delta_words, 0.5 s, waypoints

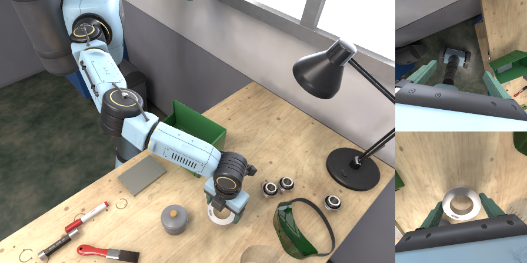R 73 757 355, -1 100 1, 78 1 -63, 83. L -35 406 1014, 0 100 0, 15 0 -99, 110. Camera 804, 0 76 66, 100 0 0

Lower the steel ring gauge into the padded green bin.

R left 10 up 110 away 30 tipnear 1 close 6 L left 1 away 1 tipaway 0
